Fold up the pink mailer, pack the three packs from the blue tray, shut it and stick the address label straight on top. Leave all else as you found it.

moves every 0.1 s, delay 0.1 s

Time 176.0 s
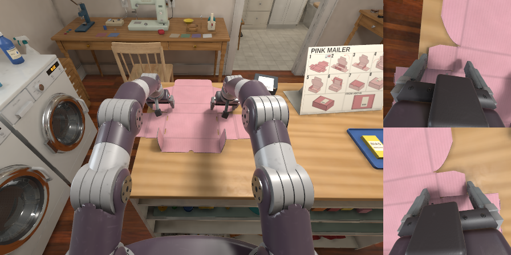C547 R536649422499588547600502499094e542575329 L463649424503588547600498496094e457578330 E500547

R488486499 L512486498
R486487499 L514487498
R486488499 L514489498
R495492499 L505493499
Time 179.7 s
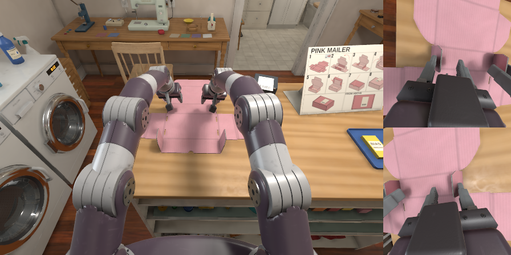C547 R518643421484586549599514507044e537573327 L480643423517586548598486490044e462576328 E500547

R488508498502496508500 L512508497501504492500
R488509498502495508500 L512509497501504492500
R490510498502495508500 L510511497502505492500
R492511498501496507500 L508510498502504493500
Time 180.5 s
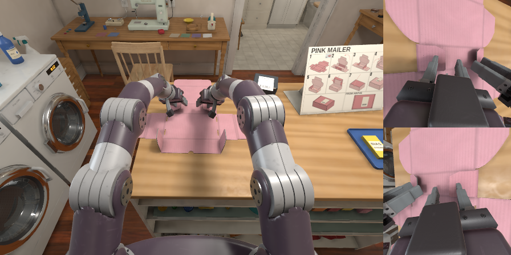C547 R513641421470582550596526514046e538572326 L485641423531582549595474483050e460575327 E500547

R515455490498505492540 L485456490498496508540
R527471482498505492517 L472472484498496507514
R539488475498504493500 L460488478498496507500
R543499472496504493500 L455499474497496507500
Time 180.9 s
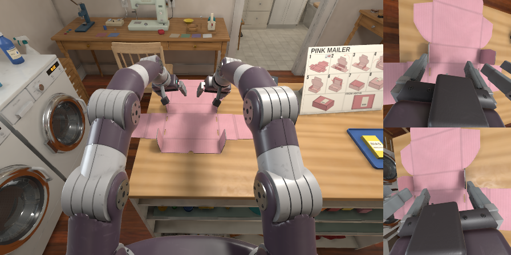C547 R521629416481585550598517508094e539564321 L476629418521585548598483488094e459567323 E500547

R545504472494503493500 L455504474495496507500
R545509473491503494500 L454509476492497506500
R545513474489503495500 L454513477490498506500
R543516476489502495500 L456516477489498506500
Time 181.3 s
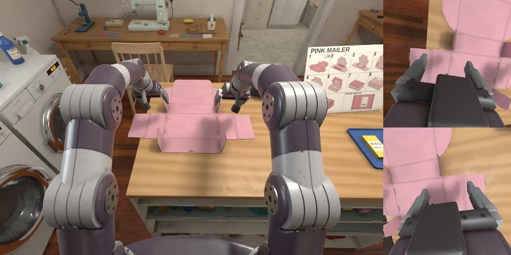C547 R540631405490590542600509503094e545557315 L457632408511590542599490493094e453559317 E500547

R542520476490502495500 L458520477489498506500
R535529478493502496500 L465529480493498504500
R526535482497501498500 L474535484
R514524489 L485524490
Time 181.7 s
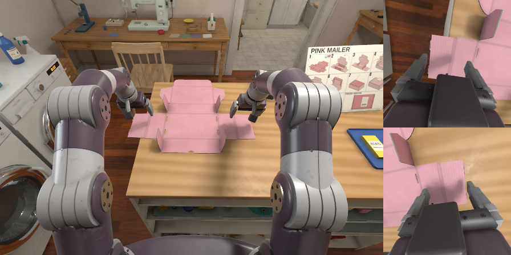C547 R556643395496595531600504500094e552557315 L441643399505595531600496497094e447560317 E500547

hold
R501499498
hold
R500501499 L500501499
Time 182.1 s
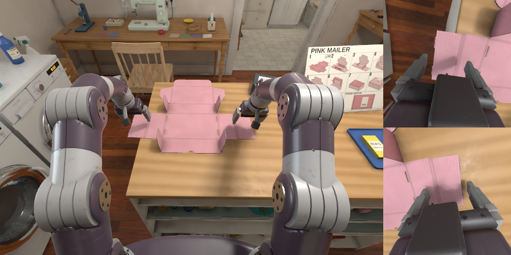C547 R558647394496595531600504499094e553558315 L439647397505595531600496497094e445561317 E500547

R499510498 L500510498500501498500
R498519498 L500518496501501497500
R498520498 L500518497
R498515498 L502513498500500499500
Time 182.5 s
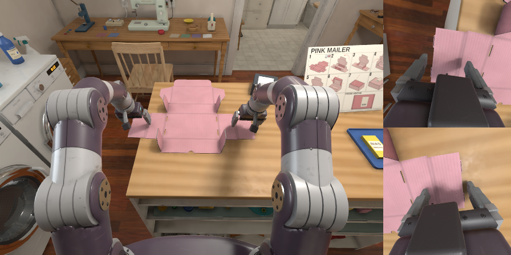C547 R558652393497595531600504499094e553560316 L439652396507595531600494496094e444563318 E500547

R493507499 L508507498
R488503499 L512502498
R489502500500499501500 L509500499
hold
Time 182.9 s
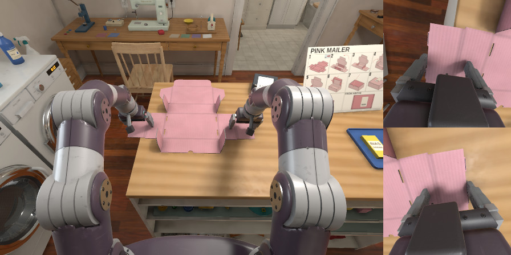C547 R555655393498595531600503499094e552561318 L441655396507595531600494496094e445564320 E500547

hold
hold
R495501499
R495499499 L504498500
R495497499 L504496500
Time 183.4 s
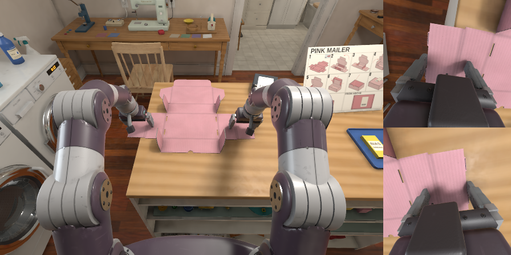C547 R555655393498595531600503499094e552561318 L441655396506595531600495496094e445564320 E500547

R495495499 L505495499
R495492499 L505493498
R494491499 L506491498
R493489500 L507488499
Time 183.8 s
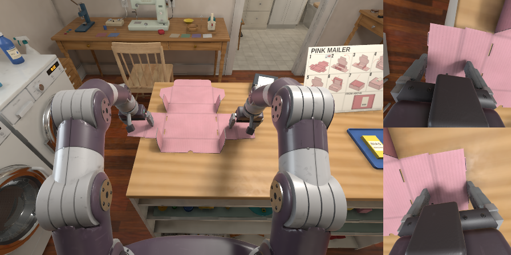C547 R555653393498595531600502500094e552560317 L441654396506595531600495496094e446563319 E500547

R492487500 L508487499
R490485499 L510486499
R488485499 L512486498
R486486500 L514487498
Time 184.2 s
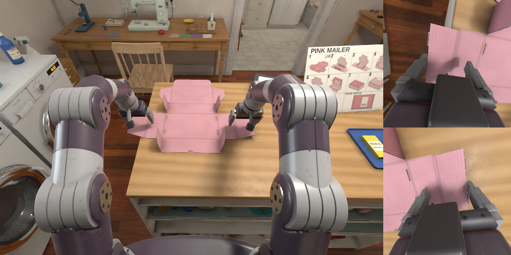C547 R554647393498595531600502500094e550557315 L443647396506595531600495496094e447560316 E500547

R485488500 L515489498
R484490500 L515491499
R486492500 L513492499
R496491499 L503491499500500500500
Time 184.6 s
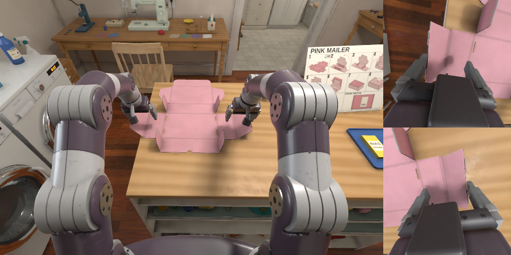C547 R549642394498595531600502500094e548556313 L448642397506595531600495496094e449558315 E500547

R508494499 L492493499500499502500
R521508499 L478507500
R529520499 L471520501
R521517499 L479517500
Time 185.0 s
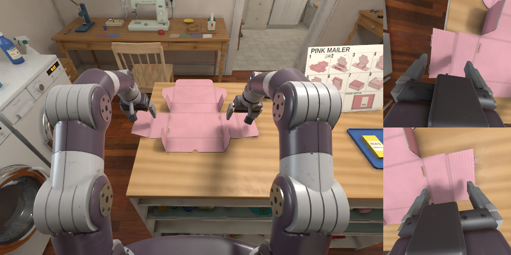C547 R552642394496595531600504500094e550556314 L444642397504595531600496497094e448559315 E500547

hold
hold
hold
hold
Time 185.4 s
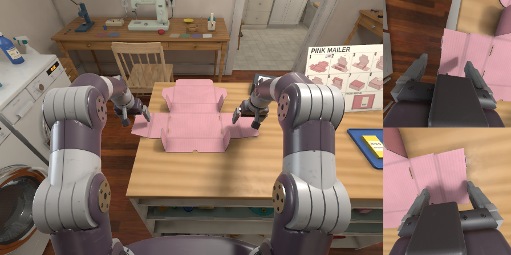C547 R558646393496595531600504500094e553558314 L439646396505595531600496497094e445560316 E500547

L500500500
hold
hold
R500499499
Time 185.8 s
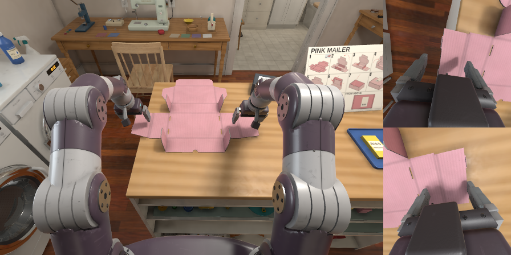C547 R558646393496595531600504500094e553558315 L439646396505595531600496497094e445561317 E500547

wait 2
R508503503 L507502500500499500500
R513508506500499500500 L513506500
R508517505 L514512500500499500500
R498523501 L513514499
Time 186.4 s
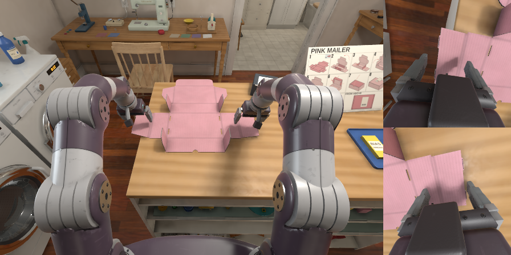C547 R561648395496595531600504501094e555560316 L441648397504595531600496498094e446561317 E500547

R491515499 L512509499
R488502499 L511501498
R487484499 L510489498
R483470498 L512480498
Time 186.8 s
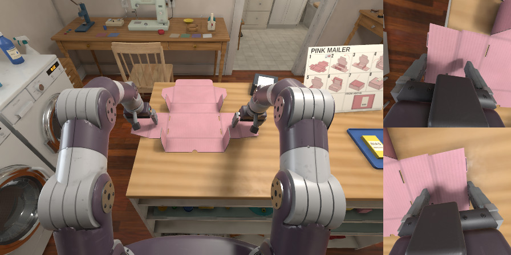C547 R559654395497595531600504500094e554562318 L446651397503595531600497499094e449562318 E500547

R477465499500499501500 L519474498
R472465500 L525469499
R470468499 L529468499
R468472499 L531472498
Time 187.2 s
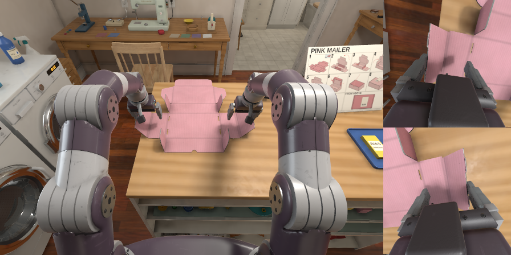C547 R551640396497595531600503501094e549557314 L453641397503595531600497499094e452558315 E500547

R469478499 L531478499
R472484499 L528484499
R476488500 L524489499
R483493500 L516494499
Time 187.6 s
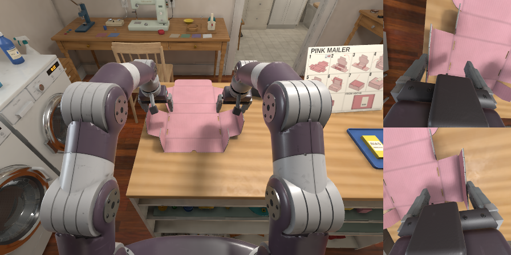C547 R537630395497595531600503501094e543554311 L467630397503595531600497499094e459555312 E500547

R503502499 L495502499
R522508499 L473509499
R531511499 L463513499
R533511499 L462512500
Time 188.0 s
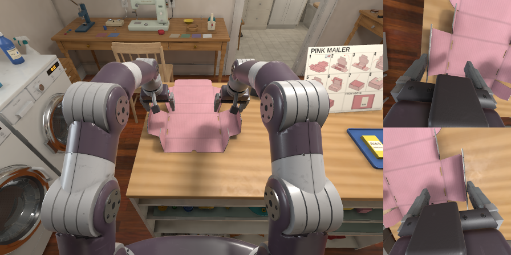C547 R538631396496595531600504501094e544554312 L464632397504595531600497498094e457556313 E500547

R534507498 L468502499
R532501496500500500460 L478491497
R519495486502500499460 L506487494
R503493475503501499460 L533489493500499501500
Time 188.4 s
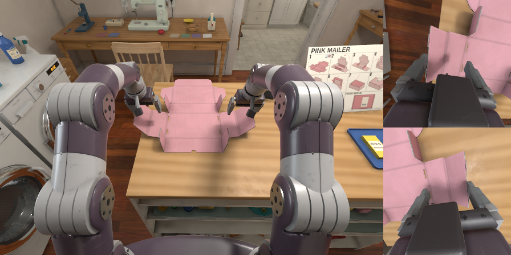C547 R554634394496595531600504501073e551553310 L451632396504595531600496498094e452555311 E500547

R490495468504501499487 L546491492500499502500
R481498465504500499500 L548492492
R478499464504500499500e490480471 L548492493501500501500e512501499
R478499464503500499500e491483471 L547494495e522500499
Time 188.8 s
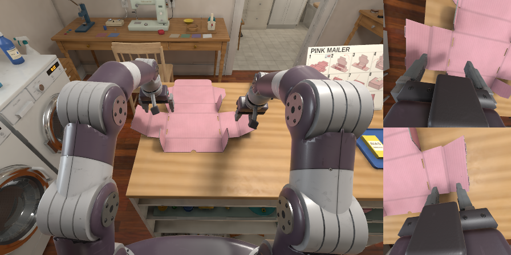C547 R550633383497593537600503501044e548546300 L468629394502595531600498499094e459553310 E500547

R477500464503500499500 L544505499
R477500464504501499500 L541518504501500500500
R478500465504501499500 L538526508501500500500
R479500467503500500500 L532529509501500501500
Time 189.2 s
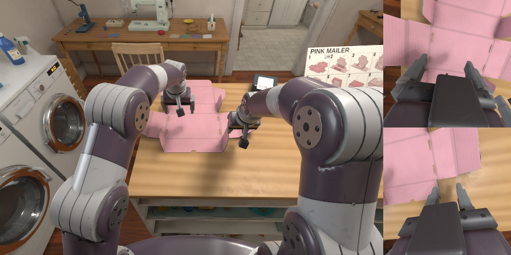C547 R540634368499590543600501500044e545540286 L488632394501595532600499500094e469557312 E500547

R486500479 L519519506
R494499492500500500500
R498499498
hold
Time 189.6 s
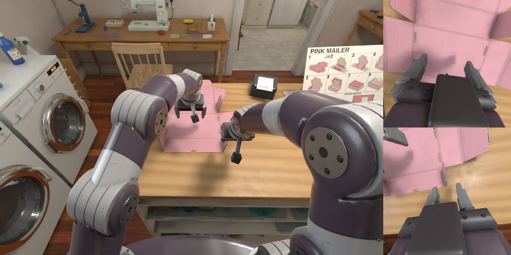C547 R534634358500589546600500500044e543539278 L497640397499595533600501500094e474563316 E500547

hold
hold
hold
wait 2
R499507503 L498511499498500500500
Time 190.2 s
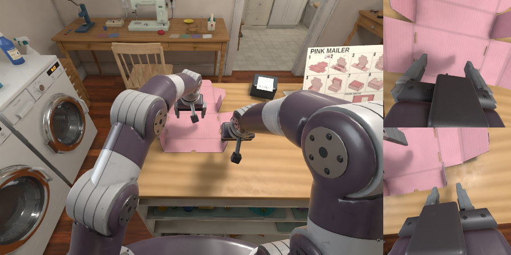C547 R534634358500589546600500500044e543539278 L497640397500594533600500500094e474563316 E500547

R497515507 L497523499496500500500
R497519509 L497529500495500500500
R497517509 L497527500496500500500
R498512505 L498520499497500500500
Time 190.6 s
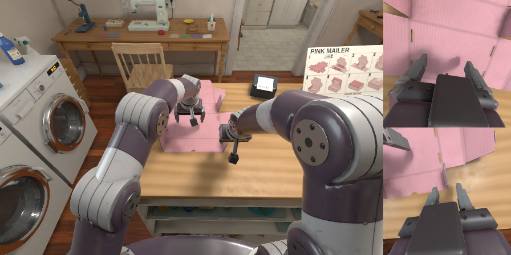C547 R534639361500589545600500500044e542541284 L496649397500596528600500500094e475568320 E500547

R498505501501500500460 L499514498498500499500
R495501499501500500460 L499510498498500499500
R492499499500500500465 L499508499
R494499500 L499509499499500500500
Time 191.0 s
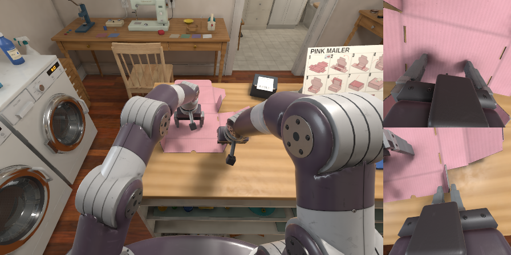C547 R532643363500589546600500500002e541543288 L496656397500597524600500500094e475573323 E500547

L499510499499500500500
hold
hold
R498497505 L499513499
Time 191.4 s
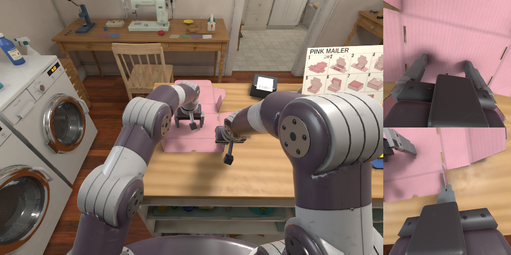C547 R531643364500589546600500500002e541543289 L496656398500597524600500500094e475573324 E500547

R498494511499500500500 L499515499
R498490518498500500500
R498487526499500501500
R498487532499500502500
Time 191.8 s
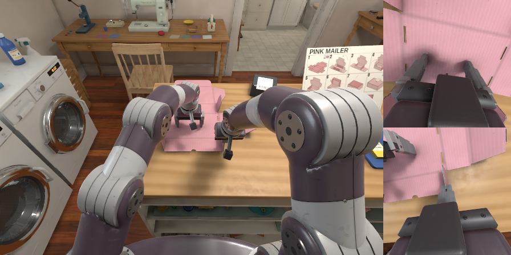C547 R531641367501592539600498500002e540544294 L495656398499597524600501501094e475573324 E500547

R499503496501500500500 L499501501500500500500
hold
hold
R500501496
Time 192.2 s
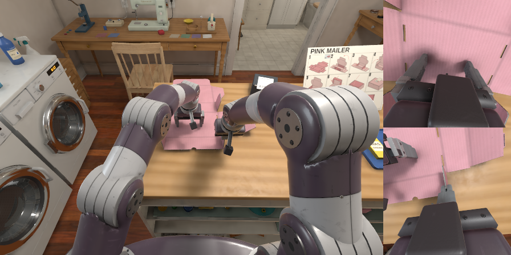C547 R531641367501591541600499501002e541543291 L496655398499597524600501501094e475573323 E500547

hold
L500502500
L500505500
R500501498499501500500 L500508500
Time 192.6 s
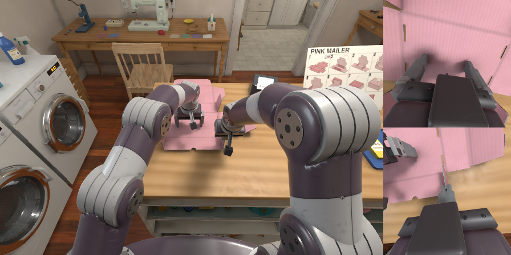C547 R531641367501591540600499501002e541543291 L496656398499597524600501501094e475573323 E500547

R500499500500501500500 L500510500
R500497504500501501500 L500511500
R499494511499501501500
R499492518498500500500
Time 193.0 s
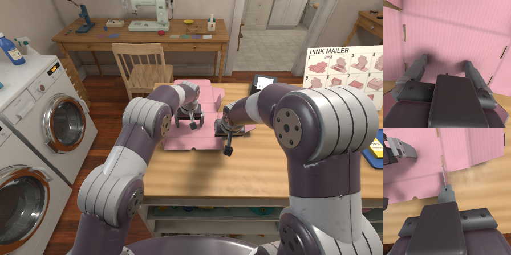C547 R531641368501592540600499500002e541543293 L496656399499597525600501501094e475573324 E500547

R499491525498500501500
R499492529498501501500
R498496532497502501500
R497499530498502502500
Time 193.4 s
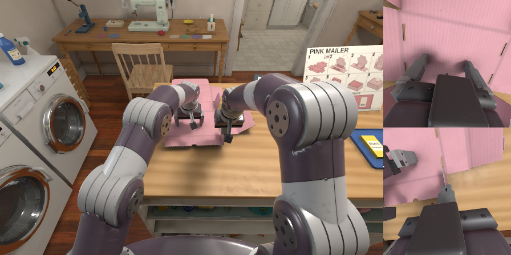C547 R531639375501595530600498502002e540546300 L495656399499596526600501502094e475573324 E500547

R497503521501502502500
hold
R498505508
hold
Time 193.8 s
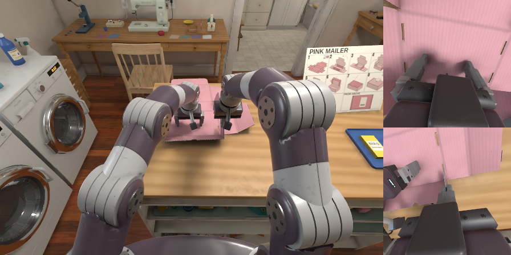C547 R531637381501597525600499502002e540550307 L495656400499596527600501501094e475574325 E500547

R498506509
R498507516505502501500
R498509524504502501500
R498513528500502501500
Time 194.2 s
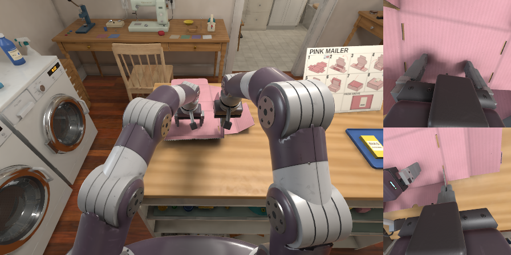C547 R531637384500597526600499502003e540552310 L496656400499596527600501501094e475574325 E500547

R498518529497503500500
R499522526
R499525522501502500500
R499527517
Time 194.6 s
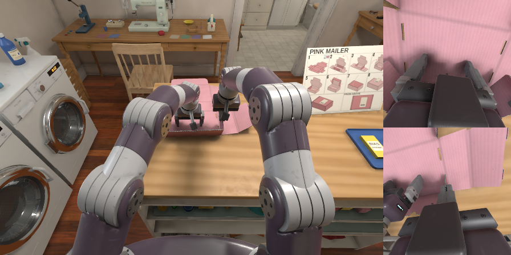C547 R531641394500598521600500501003e539561319 L496656399499596526600501501094e475573324 E500547

R499526513
R499521506
hold
hold
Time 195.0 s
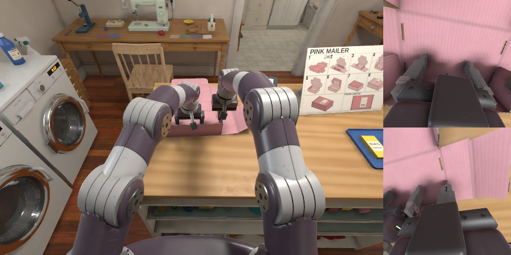C547 R531645399500598522600500501002e539564322 L496656399499597526600501501094e475573324 E500547

R500503496500501499534
R501495497501501499540
R502491517507500500524
R503494537511499501500
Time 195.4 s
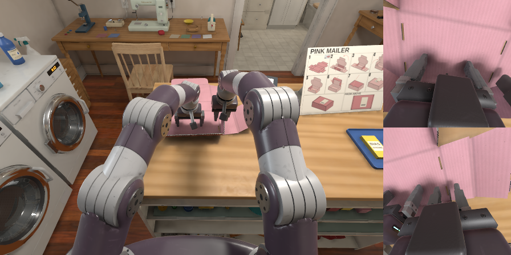C547 R531644398501597524600499500044e539564321 L496655399499597526600501501094e475573324 E500547

R504498547512499500500
R503498548513498500500
R501498545513498500500
R500498542512499500500
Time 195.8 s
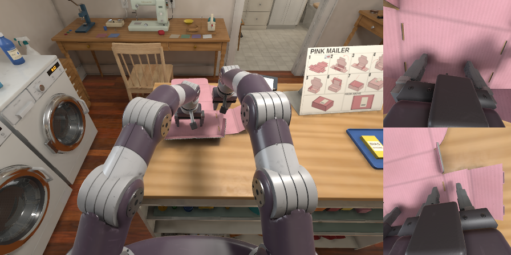C547 R532643418499592540600500503044e540575329 L496656399499597526600501501094e475573323 E500547

R499498541512499500500
R498498538511499500500
R499499524508499500500
R500499509
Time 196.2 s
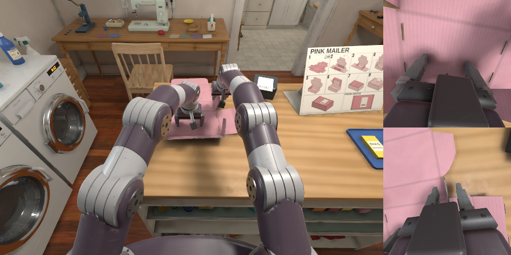C547 R532642433498586552600500504044e540586334 L496656399499597526600501501094e475573323 E500547

hold
R500499500500500500486
hold
hold
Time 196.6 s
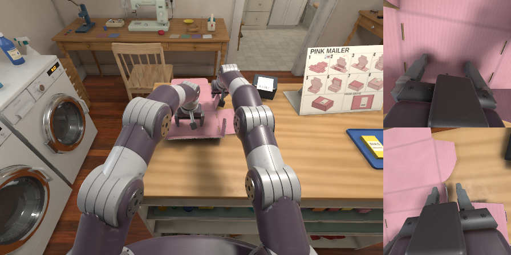C547 R532642435498584554600500504030e540588335 L496656399499597526600501501094e475573323 E500547

hold
R498500499500500500470
R493500499
R490501499
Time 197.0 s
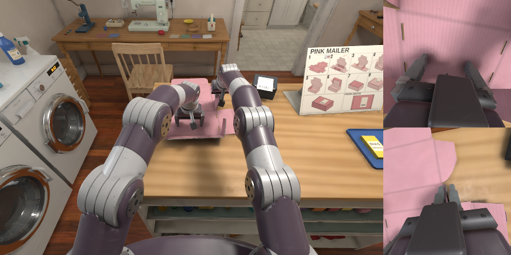C547 R531642435497584554600500505003e539588335 L496656399499597526600501501094e476573323 E500547

R494502500
R496502500
hold
hold
